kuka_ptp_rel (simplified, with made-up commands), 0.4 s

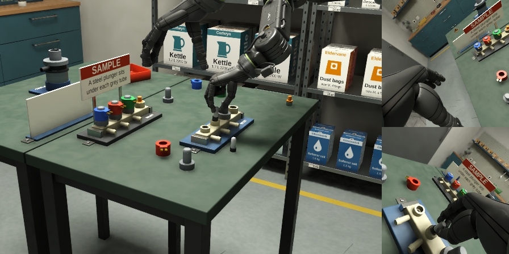R joints 84 17 -113 108 26 -69 104, 494 43 78, 16 7 -98, 96 20 17, 4, tips 12 31 104, 20 48 105, 5 47 104, -8 36 47, -18 35 43. L joints 125 76 -120 116 74 -62 45, 505 333 260, 0 0 -100, -100 0 0, 81, tips 13 10 103, 18 -89 104, 3 -90 105, -11 -90 102, -24 -88 86. Torso joints 789. Base. Camera 262 1067 447, 26 -89 -37, -96 -29 2

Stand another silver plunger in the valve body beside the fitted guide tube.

R: PTP_REL {A1 1.01, A2 -1.13, A3 0.11, A4 -4.15, A5 8.65, A6 4.12, A7 -4.24}
R: GRIP(0.0)
L: PTP_REL {A1 0.10, A2 -0.03, A3 0.06, A4 0.01, A5 0.10, A6 -0.13, A7 -0.01}
SET_torso({t1 -0.8})
